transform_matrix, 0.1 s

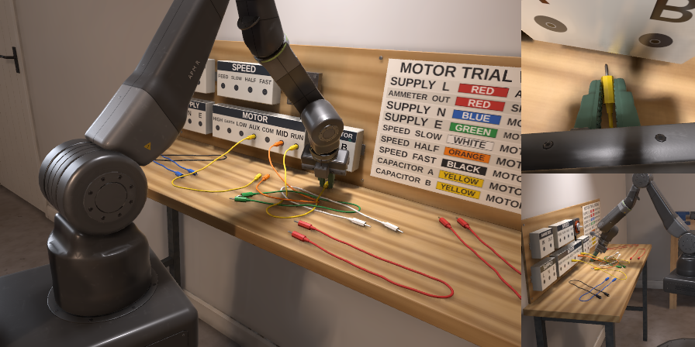R 653 99 836, 48 30 -83, 54 -84 0, 12. Base. Camera -32 -545 1187, 55 76 -34, 82 -57 5
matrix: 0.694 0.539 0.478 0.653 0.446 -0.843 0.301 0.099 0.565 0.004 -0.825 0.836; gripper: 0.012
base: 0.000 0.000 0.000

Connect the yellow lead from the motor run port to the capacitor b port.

matrix: 0.694 0.538 0.478 0.653 0.446 -0.843 0.302 0.099 0.565 0.003 -0.825 0.836; gripper: 0.000
